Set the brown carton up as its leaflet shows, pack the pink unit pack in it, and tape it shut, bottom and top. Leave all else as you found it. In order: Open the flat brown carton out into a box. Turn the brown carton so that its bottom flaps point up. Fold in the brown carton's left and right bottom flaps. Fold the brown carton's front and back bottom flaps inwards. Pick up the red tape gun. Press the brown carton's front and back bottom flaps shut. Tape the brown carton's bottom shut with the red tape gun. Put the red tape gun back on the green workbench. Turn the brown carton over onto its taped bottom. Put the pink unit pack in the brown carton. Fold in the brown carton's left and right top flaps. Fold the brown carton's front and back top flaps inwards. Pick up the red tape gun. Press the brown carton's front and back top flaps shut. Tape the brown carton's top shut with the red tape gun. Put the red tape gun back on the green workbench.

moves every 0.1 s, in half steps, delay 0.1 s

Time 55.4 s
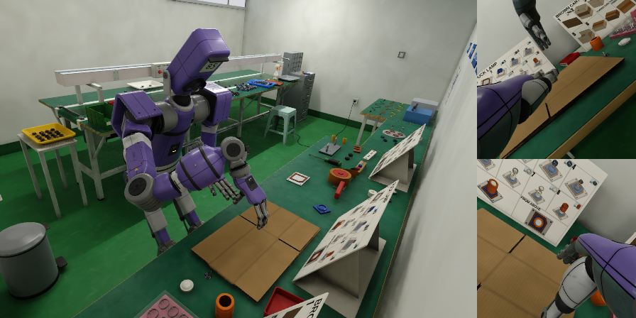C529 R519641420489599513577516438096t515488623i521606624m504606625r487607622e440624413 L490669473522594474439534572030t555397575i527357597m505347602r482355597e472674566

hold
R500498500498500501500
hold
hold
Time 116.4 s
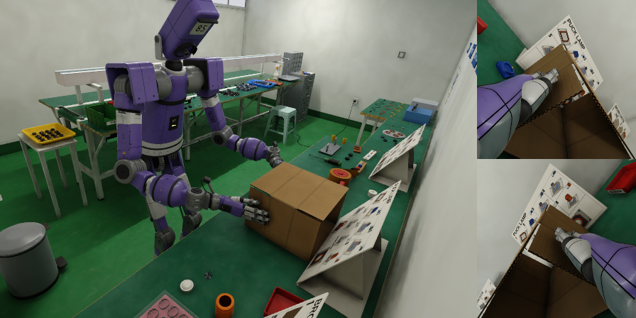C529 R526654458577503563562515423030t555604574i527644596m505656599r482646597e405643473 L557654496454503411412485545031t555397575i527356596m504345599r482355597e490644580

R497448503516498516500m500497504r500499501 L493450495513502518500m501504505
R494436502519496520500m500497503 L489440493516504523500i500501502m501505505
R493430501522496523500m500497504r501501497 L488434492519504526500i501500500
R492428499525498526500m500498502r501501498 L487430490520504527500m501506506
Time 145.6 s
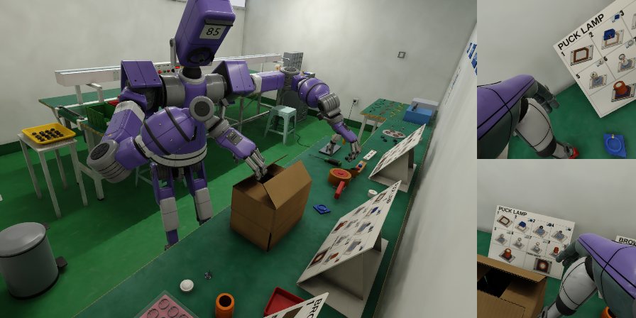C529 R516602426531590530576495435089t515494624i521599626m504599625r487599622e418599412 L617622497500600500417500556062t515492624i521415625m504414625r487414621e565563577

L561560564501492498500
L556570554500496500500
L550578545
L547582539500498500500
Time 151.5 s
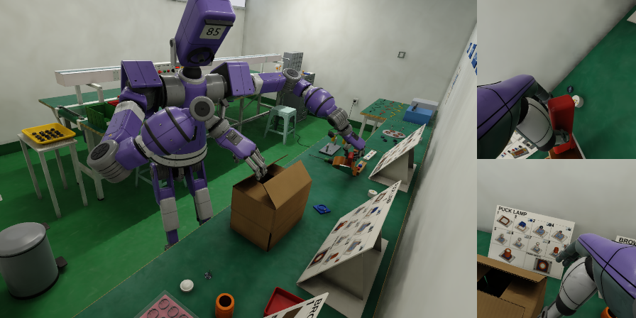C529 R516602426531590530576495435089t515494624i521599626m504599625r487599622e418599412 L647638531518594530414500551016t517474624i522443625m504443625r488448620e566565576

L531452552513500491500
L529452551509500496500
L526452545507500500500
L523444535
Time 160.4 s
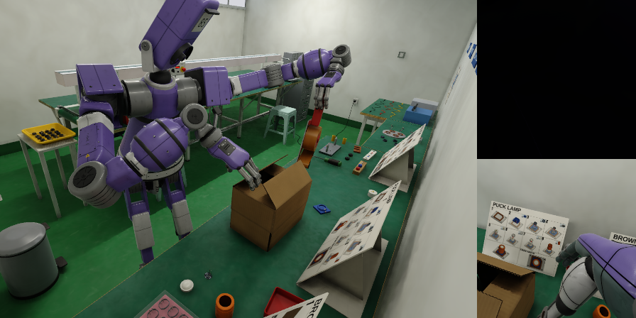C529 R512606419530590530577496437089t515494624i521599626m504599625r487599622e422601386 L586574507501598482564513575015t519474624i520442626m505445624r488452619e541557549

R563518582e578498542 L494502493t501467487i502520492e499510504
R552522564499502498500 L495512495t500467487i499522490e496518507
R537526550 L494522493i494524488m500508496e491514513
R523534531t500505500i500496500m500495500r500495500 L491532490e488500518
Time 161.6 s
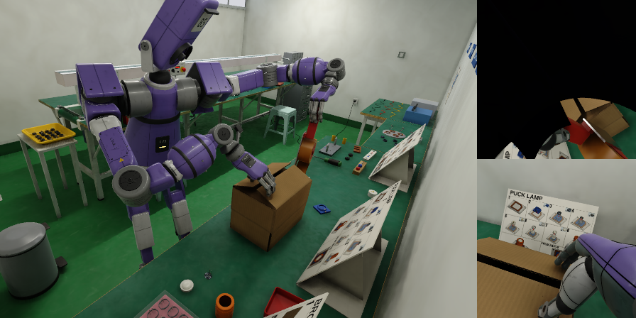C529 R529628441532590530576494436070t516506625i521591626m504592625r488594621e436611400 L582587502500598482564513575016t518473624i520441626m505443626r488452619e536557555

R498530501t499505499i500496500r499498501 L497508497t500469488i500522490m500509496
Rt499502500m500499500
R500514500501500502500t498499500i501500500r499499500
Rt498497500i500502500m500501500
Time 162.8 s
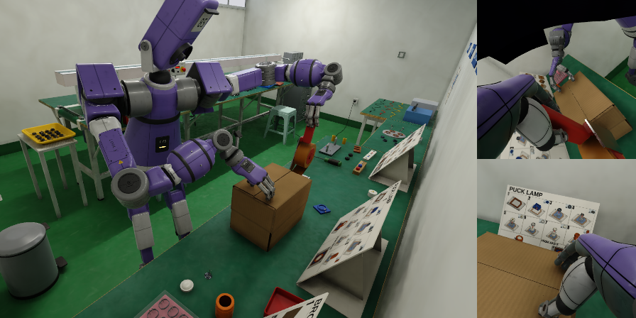C529 R529631441532590529576493436067t517508625i521591626m504591625r489591621e435613401 L578590498500598480567514573016t515473624i520441625m505442626r488452619e535556557

L489500491487500506500
Rm500501500 L495498495486498510500
L498498501483496513500t505469488m500511495
L501498502479494514500
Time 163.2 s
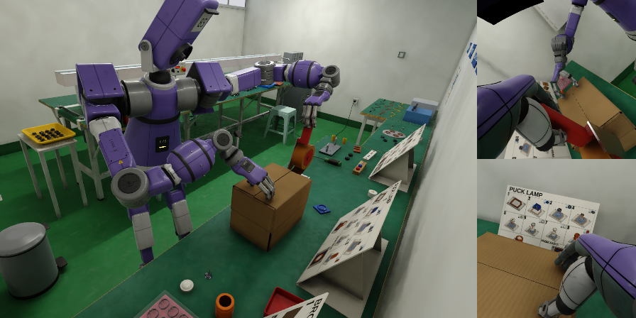C529 R529631441532590529576493436068t517507625i521591626m504591625r489592621e435613401 L575590496496596473567523571016t513472624i520441625m505441627r488452619e533556558

L502498501480492516500
L502500501480492516500t507470489m500513493
L501500502480492516500e500518506
L499498502480494516500e500534508
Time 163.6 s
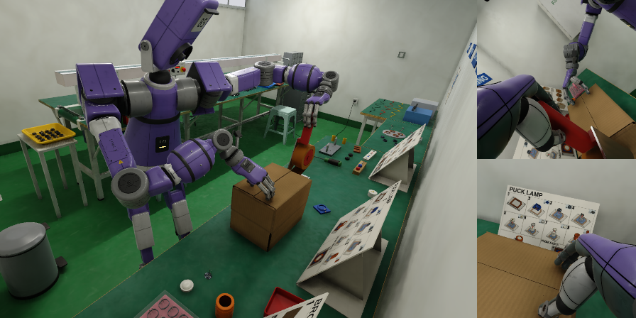C529 R529631441532590528576493436069t517507625i521591626m504592625r489591621e435613401 L575590496489591459560538570016t512472624i520442625m504440627r488451619e533556560

L499498498483496513500t510468488i499519491e502540506
L499500496486498510500
L496500495490498509500t512465487i501516493
Lt513464487i503514495m501511494r500501500
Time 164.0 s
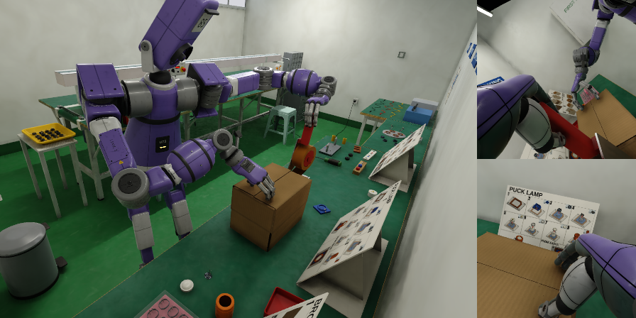C529 R529631441532590528576493436069t517507625i521591626m504592625r489591621e435613401 L575590497485585450555549568018t510476624i517444624m504442626r488450620e532562561

hold
Lt513464487i499515494
hold
L499498496495502505500t514463487r500502499
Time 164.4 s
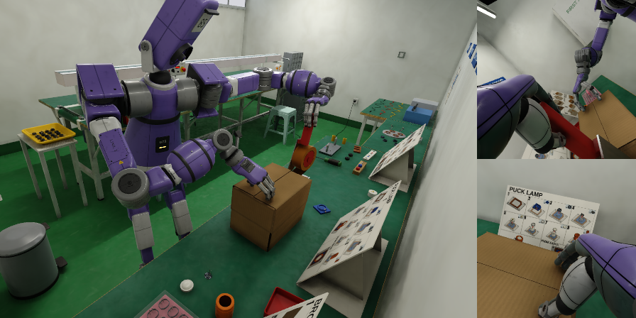C529 R529631441532590528576493436069t517507625i521591626m504592625r489591621e435613401 L575590496485585449553550568018t510476624i520445624m505442626r488451620e532563562

L497498497492502508500
L497498497488502510500t515463487i500514494
L495500495484502511500
L496500493485502513500
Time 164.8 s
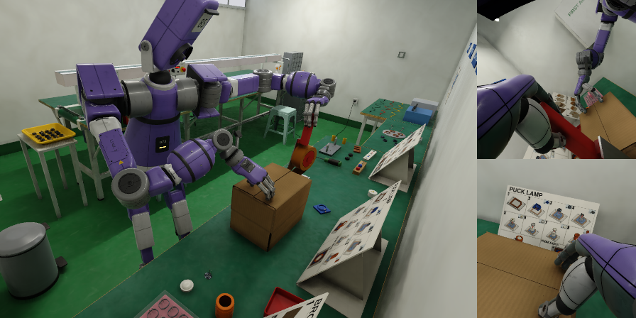C529 R529631441532590528576493436069t517507625i521591626m504592625r489591621e435613401 L575590496483583446553554566019t510477624i521445624m505441627r488452619e532565562

L496498493t518462486m499513493r500500501
hold
hold
L496498495t521461486r500498500
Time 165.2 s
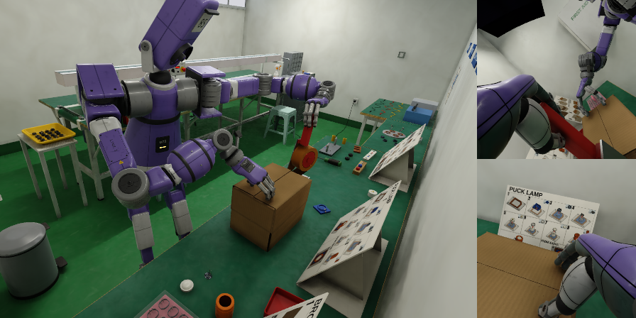C529 R529631441532590528576493436069t517507625i521591626m504592625r489591621e435613401 L575590496482581444552557564019t509477624i521446624m504440627r487451620e532569562

L496496495
L496488493
L493476491495500505500t521461485i498512495r501502499
L493470490
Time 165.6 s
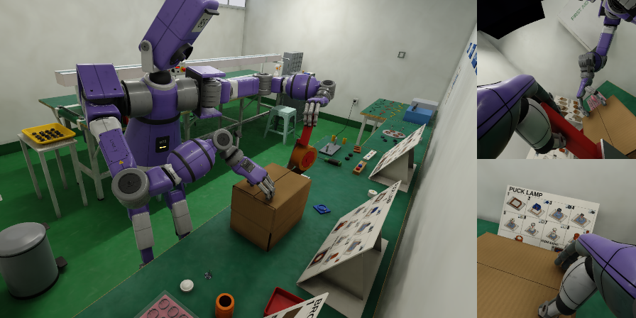C529 R529631441532590528576493436069t517507625i521591626m504592625r489591621e435613401 L575589496482581444552556564020t510478624i521446624m504440627r487450620e532569562

L493470490495502505500e503508497
L492472488497502505500i500511496
L490472486497502503500
L487476485499500502500
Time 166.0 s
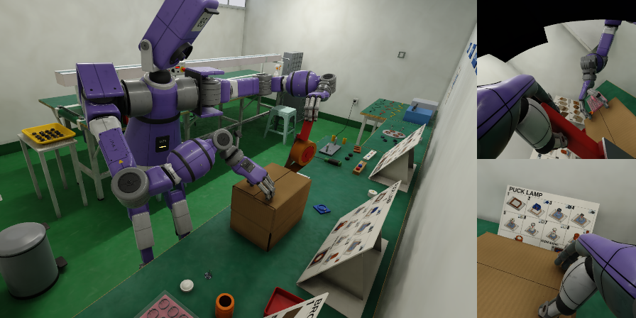C529 R529631441532590528576493436070t516506625i521591626m504592625r488591621e435613401 L574584494483582446553554566021t512479625i520445624m503441627r488452619e532569562

L486478481500500500500
L483482478500502500500
L480484474502502499500
L480486474504500499500
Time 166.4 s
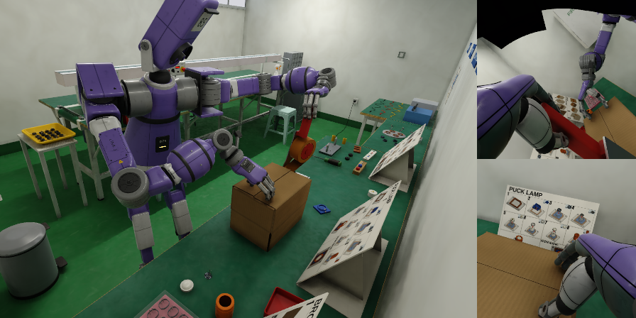C529 R529631441532590528576493435070t516507625i521591626m504592625r488591621e435613401 L571580491486586450556548568021t514479625i520445624m503441627r488452619e532569562

L480486474504500499500
L480486474504500499500m501514492r500499500
L480486472503502497500
L480488474503502497500
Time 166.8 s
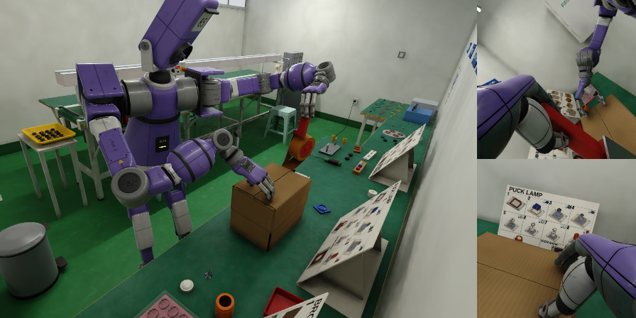C529 R529631441532590528576493435070t516507625i521591626m504592625r488591621e435613401 L568578487492590457558540571021t515479625i520445624m503441627r488452619e533568561

L480486474501500498500
L480486472504500499500
L480488472506502498500
L480490472506502498500
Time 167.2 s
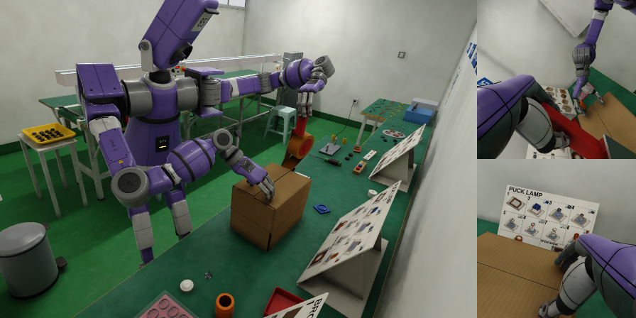C529 R529631441532590528576493435069t516507625i521591626m504592625r488591621e435613401 L564577483497593463561531573021t516479625i520445624m503441626r488451619e534568560

L480492472507502496500
L480492472509502495500
L480492472509502495500
L479492471509502495500t511460485
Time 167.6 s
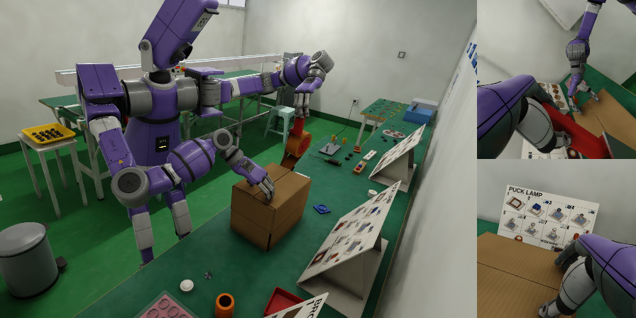C529 R529631441532590528576493435070t516506625i521591626m504592625r488591621e435613401 L561576478503596473564519574020t519479625i520445624m503443626r488451619e536567557

L479494471511502495500
L479494471510502493500t508461486
L479494471510502493500
L480494472510502493500
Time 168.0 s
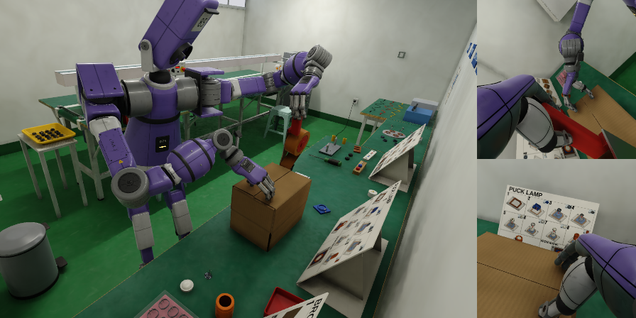C529 R529631441532590528576493435070t516506625i521591626m504592625r488591621e435613401 L557575474510598483567506574020t520479625i520445625m503443625r488451619e540566552

L480494472511502495500
L480496472511502495500t505462486
L480498472511504495500
L482500474509504495500t502462486
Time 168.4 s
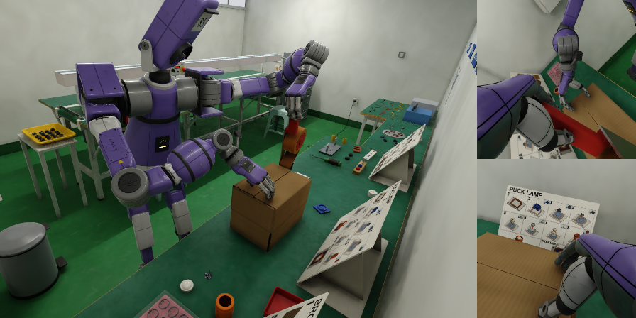C529 R529631441532590528576493436070t517506625i521591626m504592625r489591621e435613401 L553575469516598494568493573018t522478625i520444625m503445625r488451619e544565545

L482502474507502496500
L480502472507502496500t501462486
L479500469505504496500
L478498465504504499500t500462486
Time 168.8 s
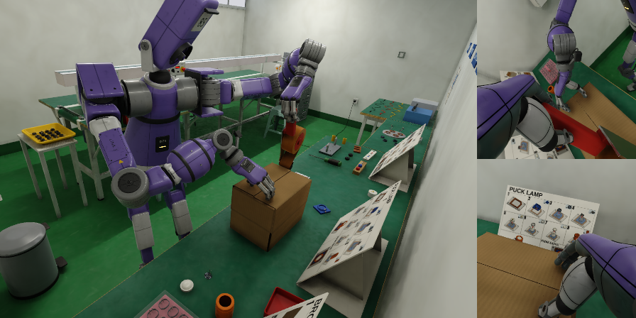C529 R529631441532590528576493436070t517506625i521591626m504592625r489592621e435613401 L549575464521598501570485570018t522478625i520444625m503445625r488451619e547565538

L476500465502502501500t500463486
Rt499498500 L473502464502502501500t499462486
L471502463501502502500
L468502459
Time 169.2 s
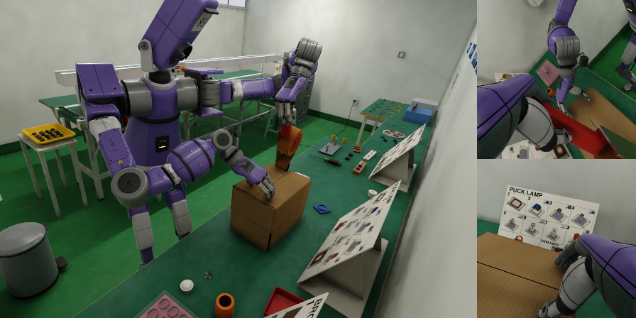C529 R529631441532590528576493436071t516505625i521591626m504592625r489592621e435613401 L544575457522598504571482568018t521476625i520443625m503444625r488451619e550564531

L466500460t498464487
L465500458e506492469
Rt499499500 L468500461e504490472
Ri500499500 L481502476
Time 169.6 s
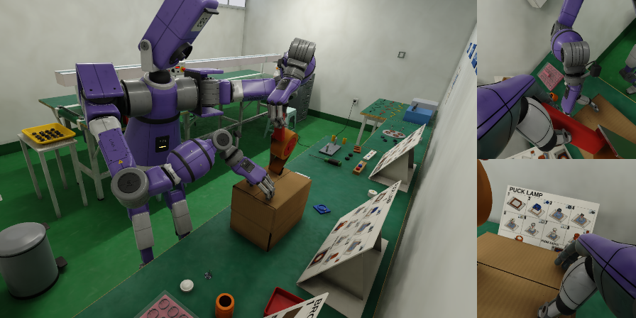C529 R529631441532590528576493436071t516505625i521591626m504592625r489592621e435613401 L537575449521598504572482567018t520476625i520443625m503443625r488451619e552563523

Rt499501500m500499500 L493502491t497464486i500514494
Rr498500501
Ri500499500
Rt499499500 L500500500500500500500
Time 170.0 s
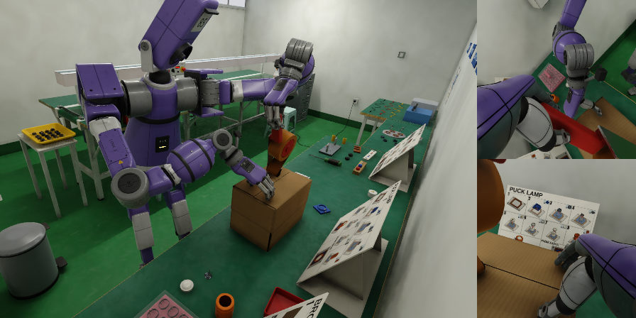C529 R529631441532590528576493436070t516505625i521590626m504591625r489593621e435613401 L535575447521598503572482568018t518476625i520443625m503442625r488451619e552562520

Ri500501500 L497496503503502489500t498465487m502514493
L493492506506502477500
Rt499498499m500501500 L494490508507500473500
L497488511507500473500
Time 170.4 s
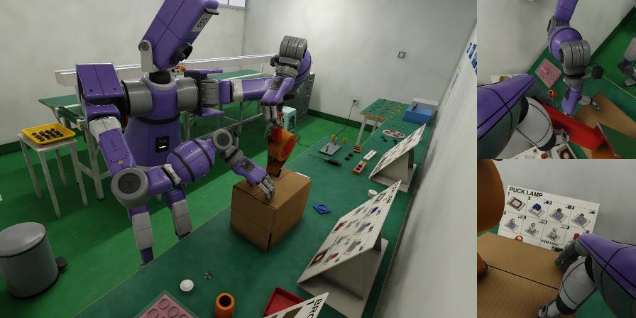C529 R529631441532590528576493436070t516505625i521591626m504591625r489592621e435613401 L534574448531595506570473566017t517474625i521443625m505442625r488451619e552561519

L509482518508500477500
L525476528507500481500
L544474544503500489500t497467487m500512494
L560474558499500496500
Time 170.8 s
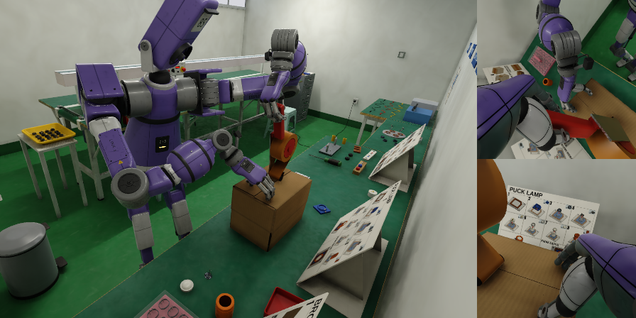C529 R529631441532590528576493436072t517504624i521591626m504592625r489592621e435613401 L537570453545589510565460565016t517474625i521443625m505444624r488451619e552558518

L570478570495500504500
L574484577490500509500
L572490579487500512500
L572492579485500515500
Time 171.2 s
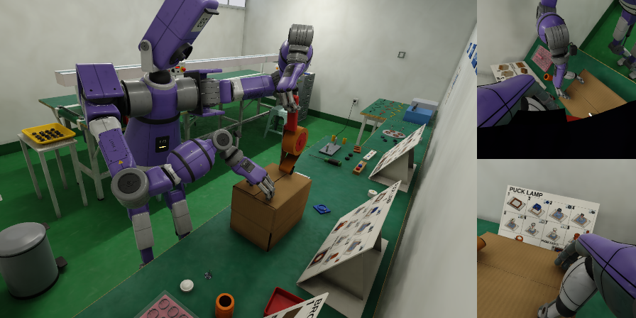C529 R529631441532590528576493436072t517504624i521591626m504592625r489592621e435613401 L551566468541591504566467567016t517474625i520443625m504444624r488451619e549561532

L572496579483500515500
L572502577483500515500
L572512579483500515500
L569520576483500515500
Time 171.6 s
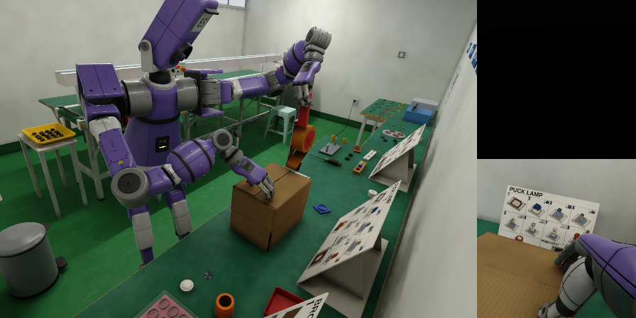C529 R529631441532590528576493436072t517504624i521591626m504592625r489592621e435613401 L566566484530595491569485570016t516474625i520443625m504443624r488451619e543564546

L566528573483500515500
L563534567483500515500
L553542556485500513500
L539546543488500510500e490510515
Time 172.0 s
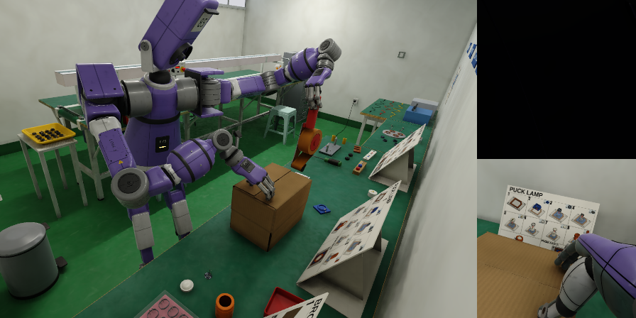C529 R529631441532590528576493436072t517504624i521591626m504592625r489592621e435613401 L579573499518596478570503571016t515474624i521443625m504443625r488451619e539566554

L527554528491498507500e492512515
L517556516493498506500
L506536507497500503500
hold
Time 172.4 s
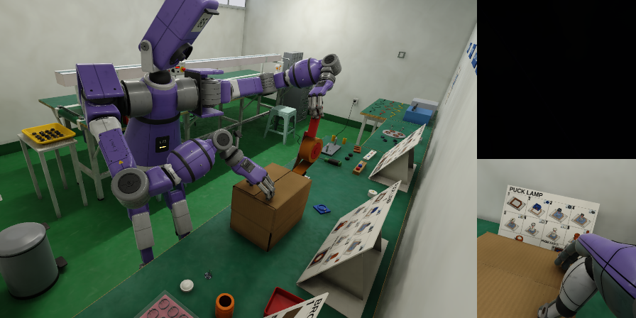C529 R529631441532590528576493436072t517504624i521591626m504592625r489592621e435613401 L584584504513595472569512571016t514473624i521443625m504442625r488451619e536568557

L499498498
hold
hold
hold
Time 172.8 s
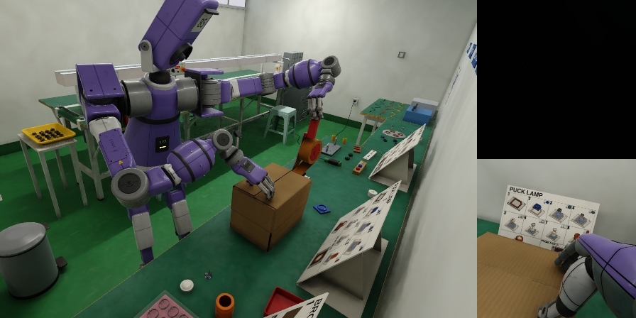C529 R529631441532590528576493436072t517504624i521591626m504592625r489592621e435613401 L584585504513595472570511571016t514473624i521443625m504442625r488451619e536568558

L490512486502490501500
L480522474505482503500
L484518480505486503500
hold
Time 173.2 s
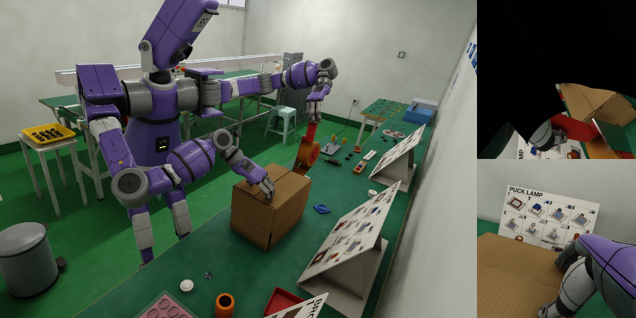C529 R529631441532590528576493436072t517504624i521591626m504592625r489592621e435613401 L581588501514596475564510576016t513473624i521442625m504442625r488451619e533568560

L499500498500498500500
L500498500
Lt503468488i499516494
L499496498
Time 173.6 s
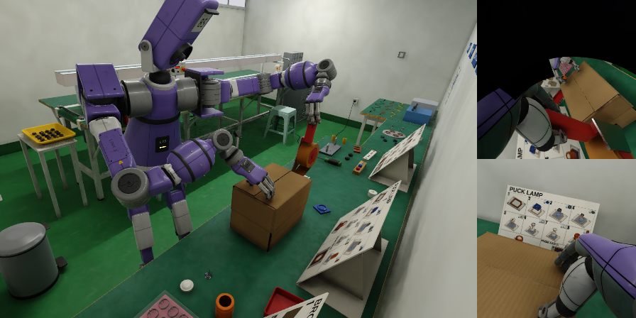C529 R529631441532590528576493436072t517504624i521591626m504592625r489592621e435613401 L581588501514596475563511577016t513473624i521442625m504442625r488451619e533569561

L492496492499498502500
L483494484497494503500
L480494481495492505500
L481494483493492506500
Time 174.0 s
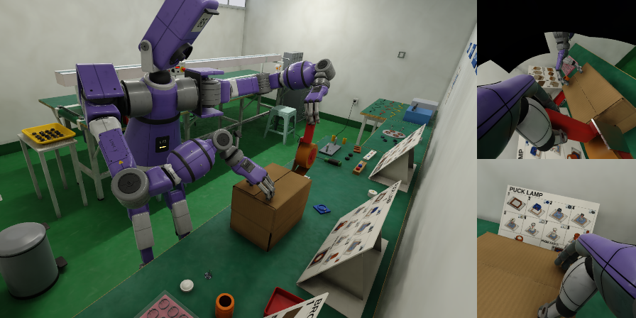C529 R529631441532590528576493436072t517504624i521591626m504592625r489592621e435613401 L578588499514596474560513579016t514473624i520442625m504442625r488451619e532569562

L486496487490490507500
L490496493486490510500
Rt498498500 L495498497483490513500
L498498501481490514500
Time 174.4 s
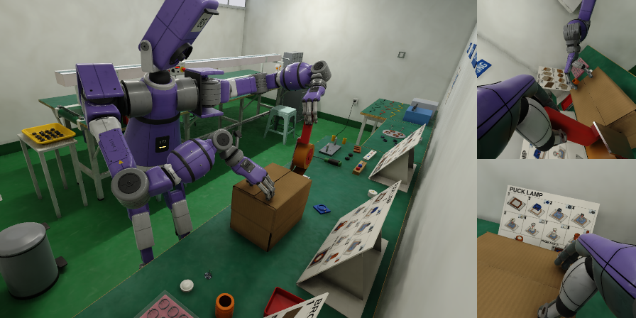C529 R529631441532590528576493436072t517504624i521591626m504592625r489592621e435613401 L575587496509594467554523581016t513473624i520442626m504441626r488451619e529569565

L499498502479488514500
L499498502479488514500
L499500502479490514500t507470489i500517493m501517492
L499500502479490514500
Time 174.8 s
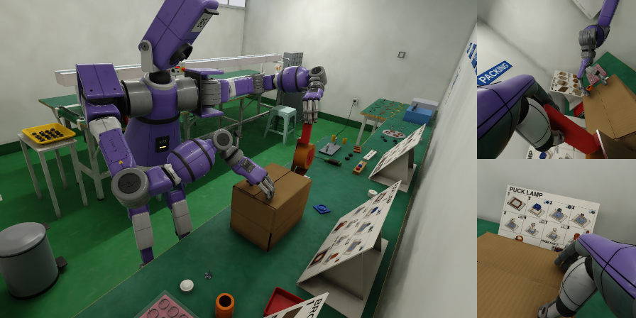C529 R529631441532590528576493436072t517504624i521591626m504592625r489592621e435613401 L575587496504589455544539581016t509471623i520442626m504439627r488451619e525571568

L501500502479490514500
L500500500482492511500t511471489m499519490
L500500500488494508500
L498498499491496507500t515470489i500516493m500520489
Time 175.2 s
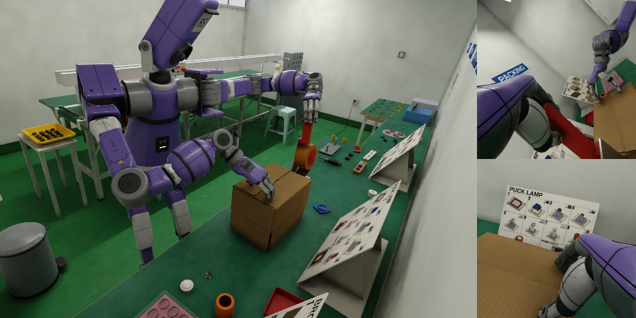C529 R529631441532590528576493436072t516504624i521591626m504592625r489592621e435613401 L574587496500583445535552578016t506472623i520443625m504438628r488451619e522573571

L498498499
Lt517469489i500515494
hold
Lt518469489
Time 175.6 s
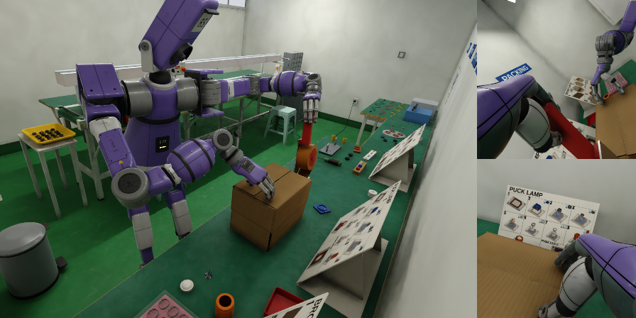C529 R529631441532590528576493436072t516504624i521591626m504592625r489592621e435613401 L574587496500582443533553578016t507472623i521443625m505438628r488451619e521573572

L499498498499502502500
L503496495506510500500t518468488
L504496493515518500500
L506496492521520500500t517468488i499516493
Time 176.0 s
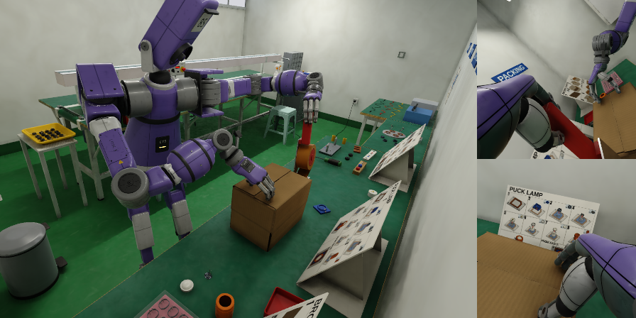C529 R529631441532590528576493436072t516504624i521591626m504592625r489592621e435613401 L575587496499585447537549579017t511473624i521442626m505439627r488451619e522572571

L504494493521520500500
L504494493522522498500t511468488i498519492m500516491
L506496492522522498500t506468488m500513493
L507496494521520500500t502468488m500510494
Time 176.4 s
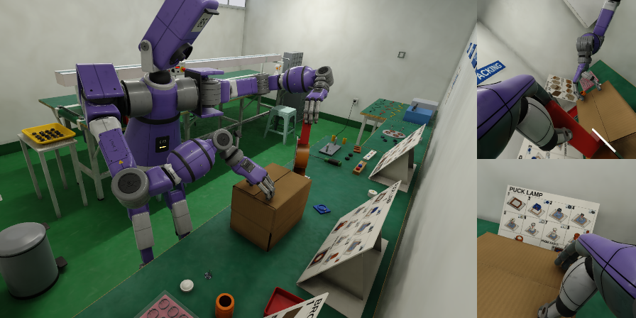C529 R529631441532590528576493436072t516504624i521591626m504592625r489592621e435613401 L575587496495593463550534580015t523473624i521441626m504446624r488451619e530570564

L505496495515516502500t498468488
L505498496507512504500
L503498497500506506500t496469489m501507496
L502498499493500510500
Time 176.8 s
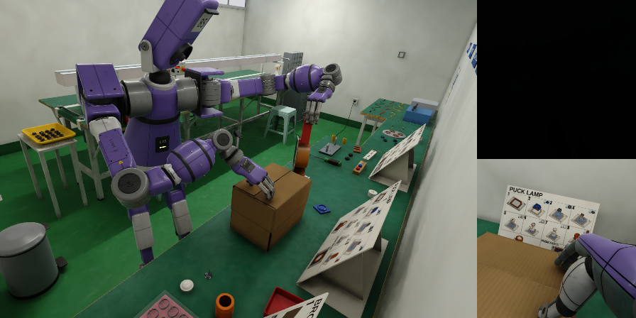C529 R529631441532590528576493436072t516504624i521591626m504592625r489592621e435613401 L576586495490595472558529577014t525473624i520441626m504447623r488451619e536568557

L502500499485496513500t495469488
L502500499481494514500
L502500499480494516500t495469488
L501500498480494516500
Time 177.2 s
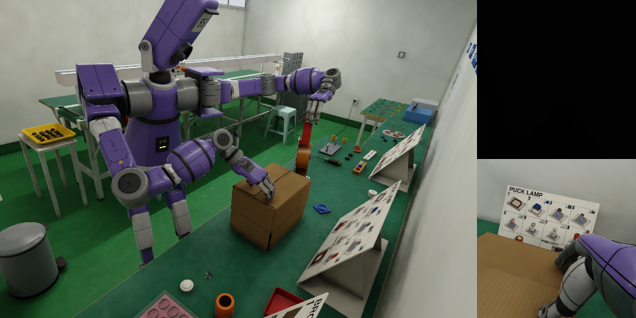C529 R529631441532590528576493436072t516504624i521591626m504592625r489592621e435613401 L576586495483591462553541575016t521473624i520440626m505444625r488451619e536569557

L501500498480494516500
L499500498481496514500
L499500496481496514500
L497500497485498513500t507466488i500517493m500514492
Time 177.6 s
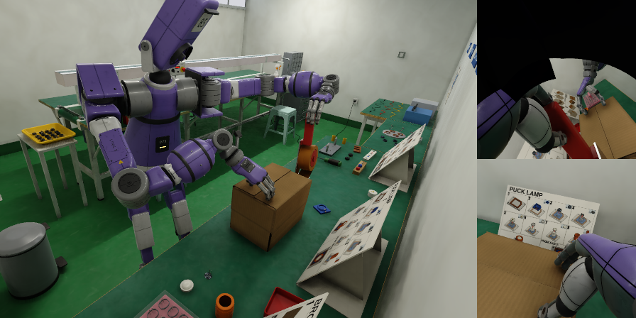C529 R529631441532590528576493436072t516504624i521591626m504592625r489592621e435613401 L576586495478585452546553572018t511475624i520442625m505441626r488451619e535569559

L497498497488500510500
Lt512466488i499515494
hold
Lt514465488m501516491
hold
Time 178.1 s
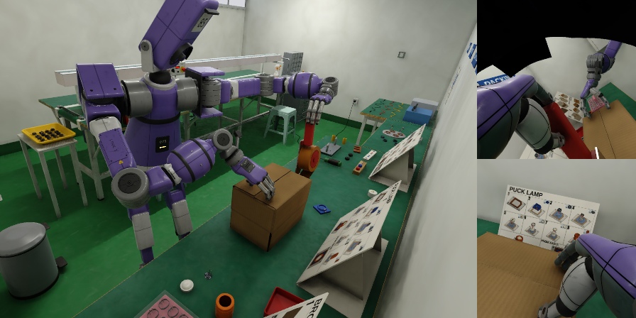C529 R529631441532590528576493436072t516504624i521591626m504592625r489592621e435613401 L576587495477583449543556571019t509476624i520443625m505441627r488451619e534569560

L498498494
L508496485494504502500t515465488
L520494474496504499500
L524492468497504497500
L525494470498504494500
